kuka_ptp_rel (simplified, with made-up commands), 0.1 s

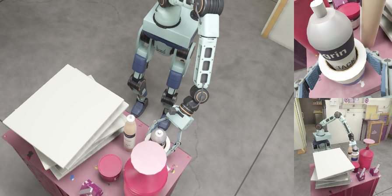R joints -49 53 -14 93 -79 32 131, 647 266 79, 73 -25 -64, -33 -94 -1, 107. Torso joints 436. Camera 1181 398 1259, -51 -20 -84, -46 88 7

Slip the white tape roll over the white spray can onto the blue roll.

GRIP(98.1)
